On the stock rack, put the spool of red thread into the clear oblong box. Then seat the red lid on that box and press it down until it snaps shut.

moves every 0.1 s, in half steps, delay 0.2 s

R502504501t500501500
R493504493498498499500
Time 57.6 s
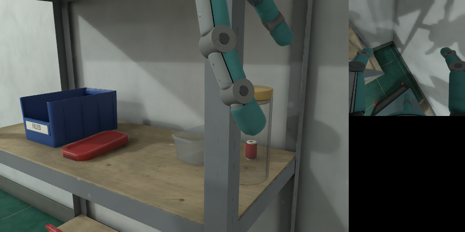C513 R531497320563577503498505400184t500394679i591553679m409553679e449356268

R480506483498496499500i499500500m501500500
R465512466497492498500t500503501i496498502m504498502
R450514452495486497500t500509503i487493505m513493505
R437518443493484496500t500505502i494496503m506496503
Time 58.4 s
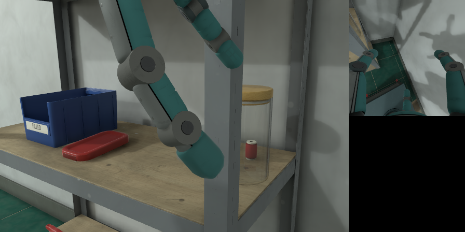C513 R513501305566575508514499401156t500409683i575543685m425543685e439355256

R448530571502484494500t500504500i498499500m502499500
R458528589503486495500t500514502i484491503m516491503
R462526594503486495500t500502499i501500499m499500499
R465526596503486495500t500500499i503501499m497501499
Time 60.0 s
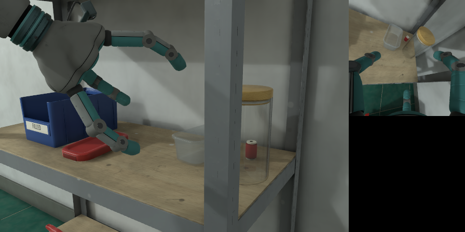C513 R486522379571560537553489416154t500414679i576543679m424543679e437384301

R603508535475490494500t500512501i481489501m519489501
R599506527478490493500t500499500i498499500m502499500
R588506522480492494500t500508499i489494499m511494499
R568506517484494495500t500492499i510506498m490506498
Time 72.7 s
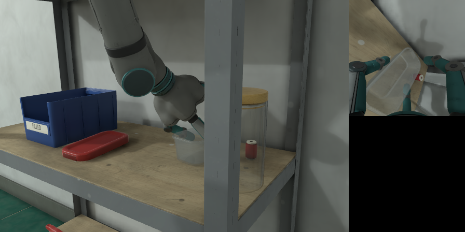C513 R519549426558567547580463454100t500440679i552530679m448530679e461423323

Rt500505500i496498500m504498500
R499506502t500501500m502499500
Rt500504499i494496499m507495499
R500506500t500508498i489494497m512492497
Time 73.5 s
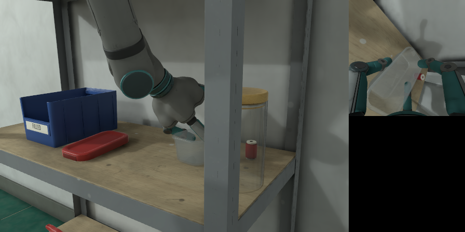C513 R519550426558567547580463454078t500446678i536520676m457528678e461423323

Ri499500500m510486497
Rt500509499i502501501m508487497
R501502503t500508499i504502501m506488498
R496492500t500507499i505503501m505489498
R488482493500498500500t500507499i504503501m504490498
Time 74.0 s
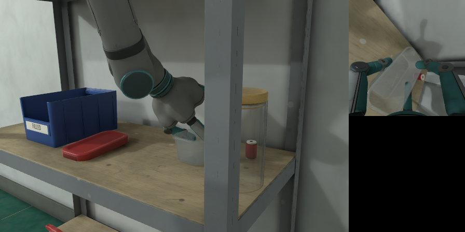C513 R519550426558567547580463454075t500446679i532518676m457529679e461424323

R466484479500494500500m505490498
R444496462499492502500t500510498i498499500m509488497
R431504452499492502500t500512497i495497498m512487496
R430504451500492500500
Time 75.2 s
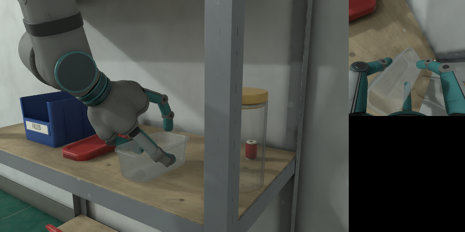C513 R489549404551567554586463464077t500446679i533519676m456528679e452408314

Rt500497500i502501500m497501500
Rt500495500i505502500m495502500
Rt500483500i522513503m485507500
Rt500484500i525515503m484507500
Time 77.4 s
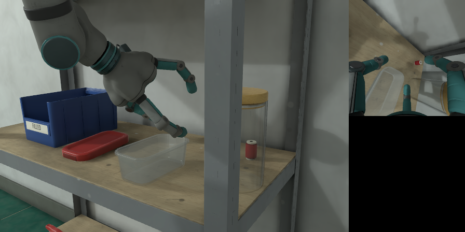C513 R499534417566562542570467437107t500435679i554531678m445532679e445407321

R525500547511534498500t500503500i496498500m504498500
R526502545511536498500t500504500i498499500m503499500
R528504539511534498500i496498500m504498500
R526504533513532499500t500504500
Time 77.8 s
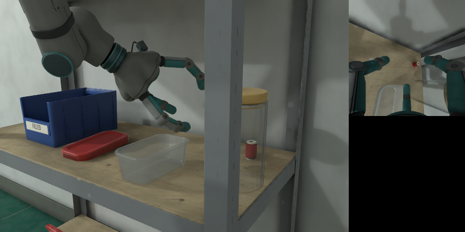C513 R505533426576559527550473418102t500439679i552530678m448530679e441419329

R529508525516532501500t500502500i497498500m503498500
R531510522516532501500t500503500m503498500e498576506
R531512515516530501500i498499500m503498500e502576501
R530514509518528502500t500501500i499500500m501499500
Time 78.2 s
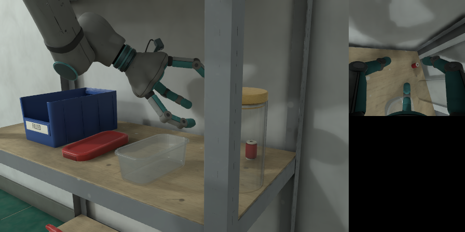C513 R511534433581557513528482406093t500443678i549528678m451528679e440436335

R533514504521528504500t500504500i497498500m503499500
R536518499523528505500t500503500i496498500m504498499
R536520495523526505500t500501500i500500501m501499500
R535522489523524505500t500500501i500500501m501499500
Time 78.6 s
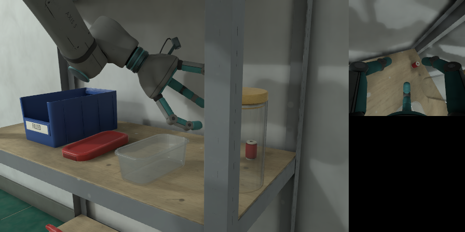C513 R518536433581558502505496400089t500445679i547527678m454527679e442454335

R538520489525524506500t500504499i496497499m504497499
R539524487523526508500t500505500i495497500m504498500
R537524486523526508500t500505500i495497500m504498500
R537524486525526506500t500504501i496498501m503499501e519500493
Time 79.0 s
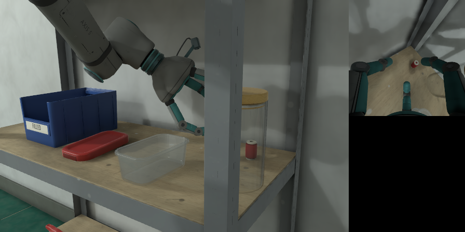C513 R525539429578562497485514402083t500448679i545526679m457525678e445459334

R534520491523522505500t500504500i496498500m504498500e516500494
R531522489517520506500t500505500i496498500m504498500
R524514496514514504500t500502499i497498499m502499499
R514514500510510504500t500501500i498499500m501500500
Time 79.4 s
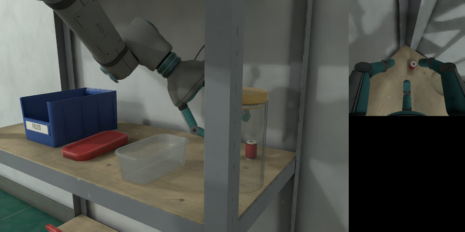C513 R533543424574567494466530411071t500454679i539522679m461523679e450462332

R510510504t500502500i496498499m503498500
Rt500507498i492495497m507495498
R503506507t500501500i501500500m500500501
Rt500499501i503502501m498501501
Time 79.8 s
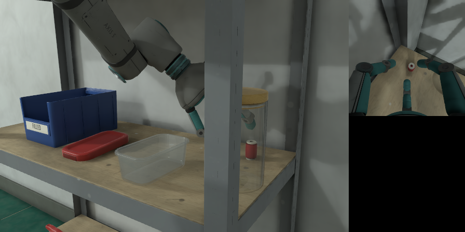C513 R536545422572569494458536417064t500457679i536521679m464521678e452462331

hold
hold
hold
R507514504500500504500t500502500i499499500m502499500
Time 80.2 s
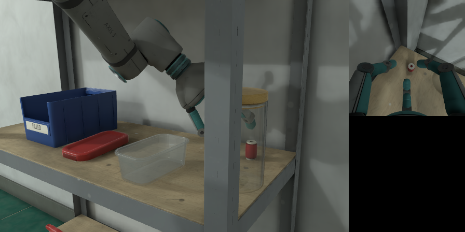C513 R536545422572569494458536417063t500458679i536521679m465520679e452461331

R511520502499500509500t500505498i495497498m506497498
R514524500500498512500t500502499i498499499m502499499
R514526500501496513500t500505498i494496498m506496498
R517526496501498513500t500502501i498499501m501499501
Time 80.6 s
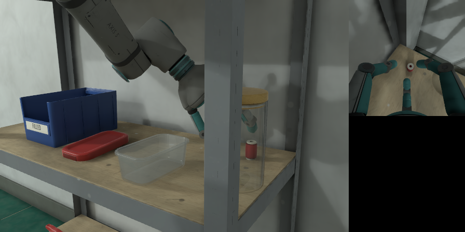C513 R537547421569572494457534416056t500461678i533519678m468519678e453461331

R517528496499498513500t500502501m502499501
R514528497500496514500t500502501i499499501m501499501
R513526499501496513500t500504501i497498501m503498501
R514520500501498510500t500501500i499500500m501500500
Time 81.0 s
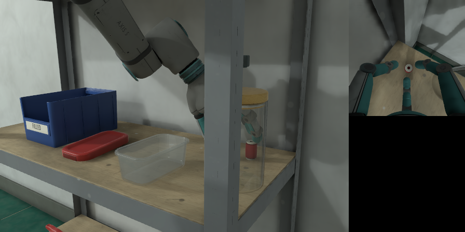C513 R539552419562579496456530415051t500464679i531518678m470517678e456460331

R510520499499498509500t500504499i495497498m506497498
R507514504t500501500i499500500m501500500
Rt500505498i495497498m506497498
Rt500508497i490494496m510494496
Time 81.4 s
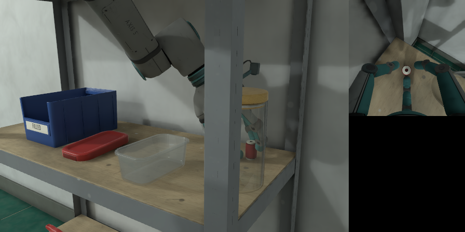C513 R541555418556583497456527415043t500468678i527516678m474515678e458459330

Rt500503501i498499501m502498501
Rt500507502i494497502m506496502
Rt500507502i495497503m505497503
Rt500510500i492495501m505498501
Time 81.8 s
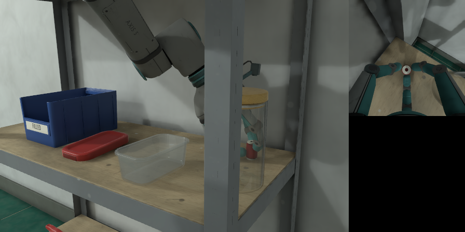C513 R541556418556583497456527415031t500473678i522513677m479512677e459459330

Rt500502499i498499499m502499499
Rt500506496i492495494m508495494
Rt500510493i487492490m514491490
Rt500512494i485491491m515491491
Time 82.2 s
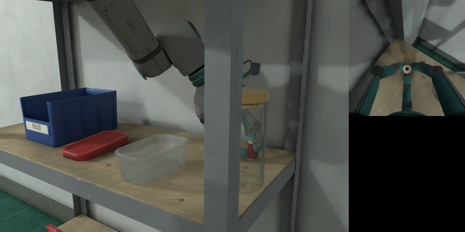C513 R541555418556583497456527415025t500477680i520512680m482511680e459459330

Ri486492492m514493492
Ri487491492
hold
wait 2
R499500513499500494500
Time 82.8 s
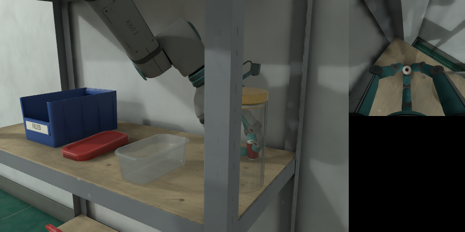C513 R541556418556583497455527415022t500478678i518511678m483509678e459459330

R492494521498500489500
R482488529499500483500e475512503
R476484534500500478500e468516501
R471480531498496480500e469496500
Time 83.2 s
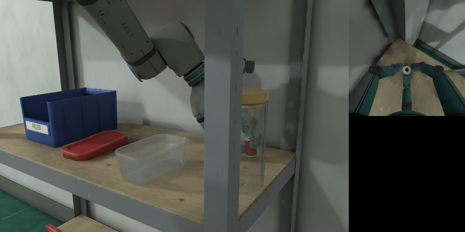C513 R539554419560580497457529414022t500478678i518511678m483509678e457460330

R467478526499490483500e473472495
R466476521500488488500e476456489
R466480512499488494500
R470480507499486497500
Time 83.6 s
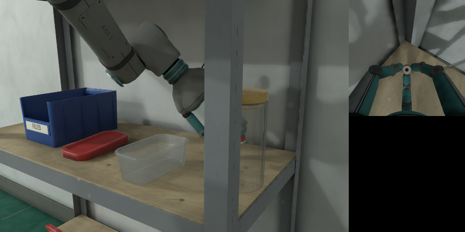C513 R532548425571570500466534413022t500479678i518511678m483509678e451461330

R468480506500486500500i488490493m513494493
R468480506500486500500e483450475
R467482500499486502500e483456470
R464486494498484503500
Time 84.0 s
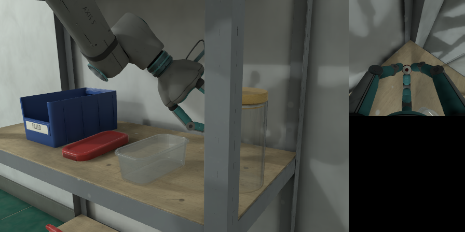C513 R525542426572569508476536410022t500478678i518511678m484509678e447450327

R461484494499482502500t500510495i489491493m511495494
R460488489498482503500t500508496i491492495m508496496
R457494482497480505500i492493495
R457498475497480505500t500509495i490492494m509495495
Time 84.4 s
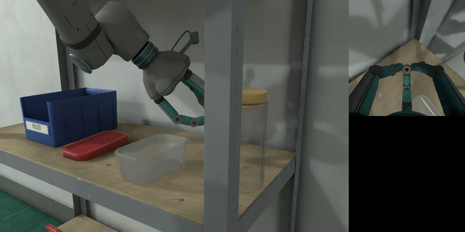C513 R516537425570570517488535407022t500478678i519511678m484509678e444441321

R454504468496480507500t500508496i491492495m508496496
R453506466496478510500t500510495i489491493m510495494
R451508462494478510500t500511495i488490493m511494494
R452510460494478510500i487490492m512494493
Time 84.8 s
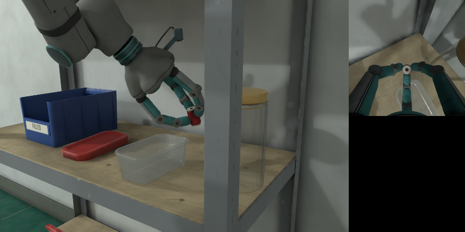C513 R505536419563573527502533406022t500478678i519511678m484509678e441430313

R454510464496478510500t500511494e494442461
R461510468496482507500e497444472
R473508476496488507500e498458480
R484506488497492505500e499472487
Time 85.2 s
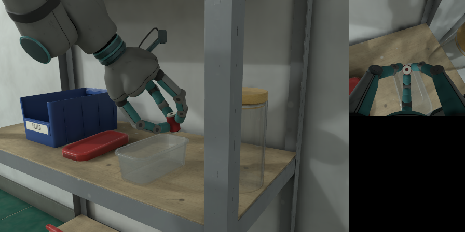C513 R494538410554577534516530406022t500478678i519511678m484509678e439419304

hold
Rt500507497i492492495m507496497
hold
hold
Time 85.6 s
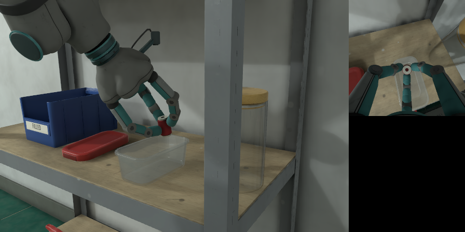C513 R491538407550579536520529407022t500478678i519511678m484509678e439414302

Rt500508496m507497496
hold
R502516504
R502532504e505504508
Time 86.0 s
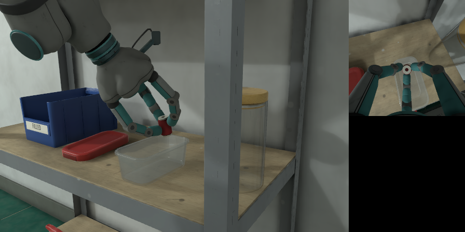C513 R491538407550579535520529406022t500478678i519510678m484509678e439414302

R503544502e508508514
R505546503e507512511
R503540502
R502532504t500507497i492494496m506497497
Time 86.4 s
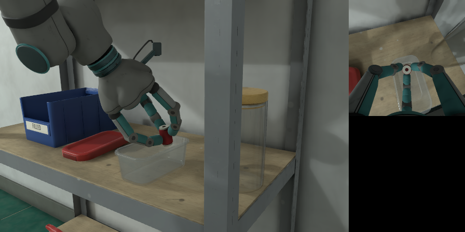C513 R491545408550579535520529406022t500478678i519510678m484509678e440416305

R502520504t500503499i497498499m502499499
Rt500499500i501500500m499500500
Rt500497500i503501500m497502500
Rt500496500i503502500m497502500
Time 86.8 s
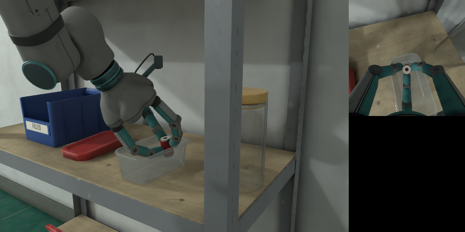C513 R492550408550579535520529406023t500477679i520511679m483509678e442420307

hold
Rt500499500i501501500m496502500
Rt500499500i501501500m496502500
hold
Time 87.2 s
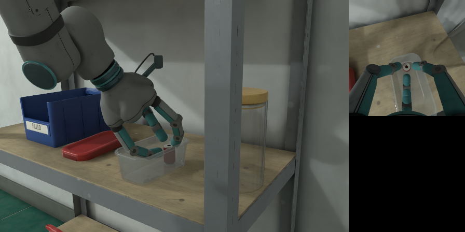C513 R492550408550579535520529406031t500473679i523513679m480511678e442420307

Rm498502501
hold
hold
R501486503
R501466503
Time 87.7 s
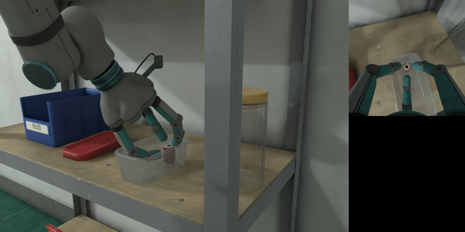C513 R492550408550579535520529406035t500473679i524513679m477514679e442420307

R501444503
R499436502t500498500i502501500m498501500
R496442507501502503500
R491458511502506504500t500495500i504503500m496502500
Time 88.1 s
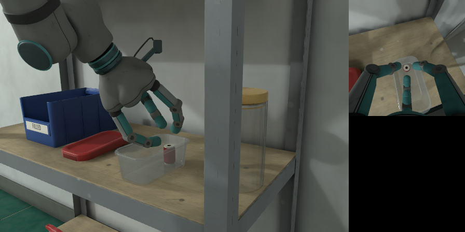C513 R492540408550579536520530407035t500472679i524514679m476514679e441414306

R486478515504506505500
R481498514504506505500t500495500i505503500m495503500
R481512514504508505500m496502500
R482514517504508505500t500495500i505503500m495503500
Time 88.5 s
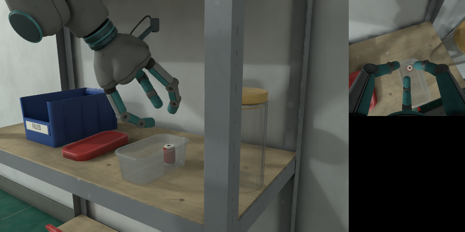C513 R489532410549579536516533407044t500467679i527516679m473516679e439407304

R482516517506508506500
R480518516506506506500t500495500i505503500m495503500
R480516516506506506500
R480516516506508506500t500495500i505502500m495502500
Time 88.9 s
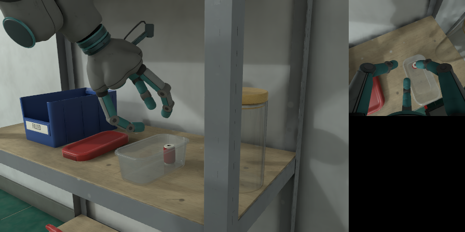C513 R484535413548580537509537407056t500462679i533519679m468519679e438409307

R480516516503508507500
R482516517503506507500t500495500i505502500m495502500
R481514519506506506500t500496500i503502500m497502500
R480516516506508506500t500495500i504503500m496503500
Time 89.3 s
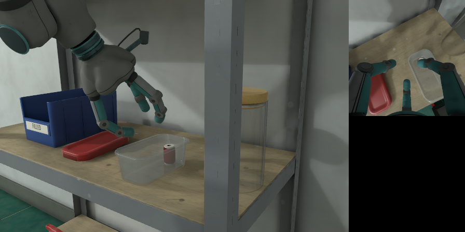C513 R480538416546581537502540408067t500457679i538521679m462521679e436412309

R481514519505508508500m497502500
R480512520505508508500t500495500i505503500m495503500
R480510520505508508500
R480510520505508508500t500495500i505503500m495503500
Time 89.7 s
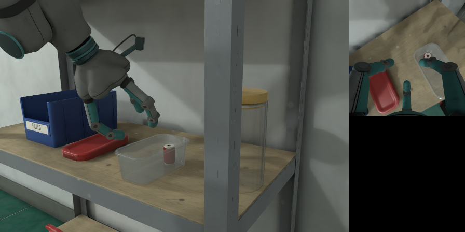C513 R475540420544582537495544410077t500451679i542524679m458524679e434414311

R479508525506508509500t500496500
R478508524506508509500t500495500i504503500m496503500
R478504524506510509500t500496500i503502500m497502500e487508501
R478504527505510510500t500495500i505503500m495503500
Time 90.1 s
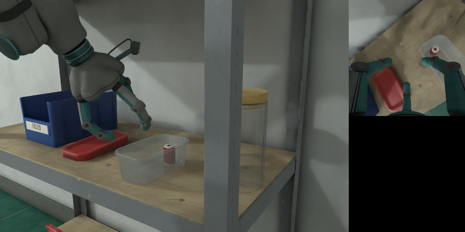C513 R470542424541583538486547413089t500446679i547527679m453527679e433417314

R479502529505510510500t500496500
R477502528505510510500t500495500i505503500m495503500
R476500530505510510500t500496500
R479500529505510510500t500495500i505502500m495503500
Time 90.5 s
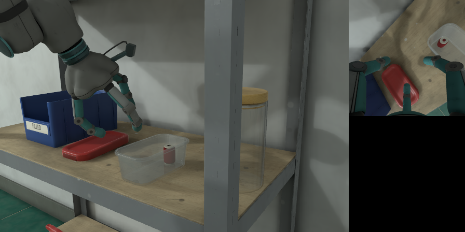C513 R465542430538584538476549417100t500440679i552530679m448530679e431419317

R479500529504510512500t500496500
R477502528504510512500t500495500i505503500m495502500
R476500530505510510500t500496500m497502500
R477500528505510510500t500495500i505503500m495503500
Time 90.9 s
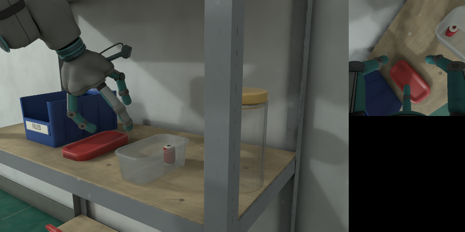C513 R460541436534586539465550421111t500434679i557532679m443533679e429421320

R479500529505510510500t500496500
R479502529504510509500t500496500i504502500m496502500
R481500526504508509500t500497500
R484500521505506508500
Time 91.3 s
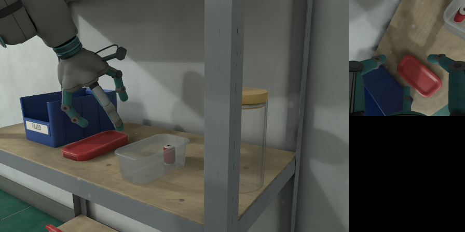C513 R455541442531587539455550426123t500429679i562536679m438536679e427423323

R493504512502504504500
hold
hold
hold
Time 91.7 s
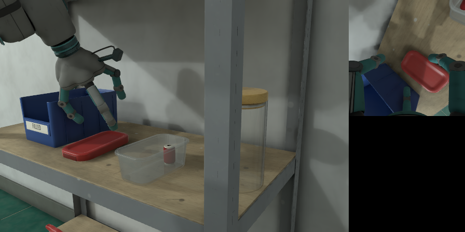C513 R452540445529587540449549429127t500427679i563536679m437536679e425425325

R501520503t500498500i502501500m498501500
R501536503t500496500i504502500m496502500
R501548503
R501548506t500497500i503502500m497502500e498534499
R502548504499500502500t500498500
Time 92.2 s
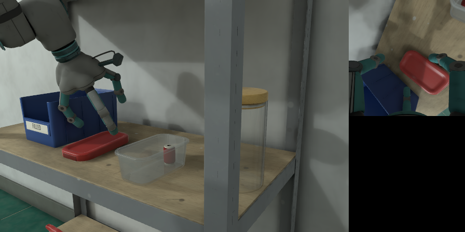C513 R452544445529587540449549429130t500425679i565537679m435537679e425427326

R501540503t500501500i499500500m501500500
R501526503
R499516502t500504500i496498500m504498500
Rt500504500i496498500
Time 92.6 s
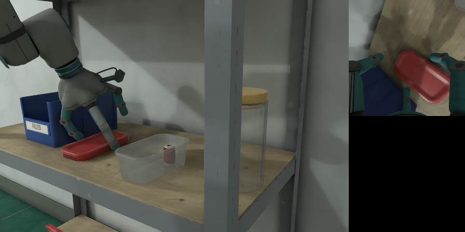C513 R452553445528588539449548429136t500422679i567539679m433539679e425435327

R500506500t500504500i496498500m503498500
Ri497498500m503498500
R500506500t500502500i496497500m504498500
Rt500502500i496498500m504498500
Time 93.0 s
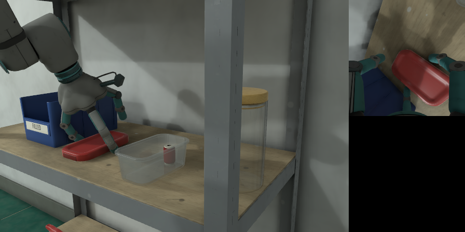C513 R451555445528587540449548429127t500427679i563537679m436537679e425436327

R499506502t500502500i495498500m504498500
Rt500504500i496498500m504498500
R500506500t500505500i496497500m504498500
Rt500505500i496498500m504498500
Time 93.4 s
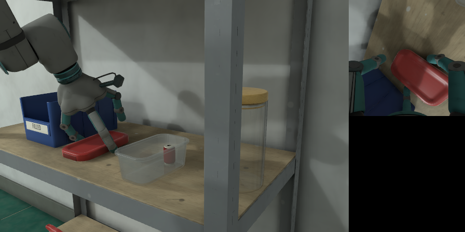C513 R451555444528587540449548429119t500429679i559534679m440534679e425436327

R500506500t500505500i499500500m500501500
Rt500502500i496499500m504499500
R501506503t500504500i491496499m509496499
Rt500508499i485492498m515492498
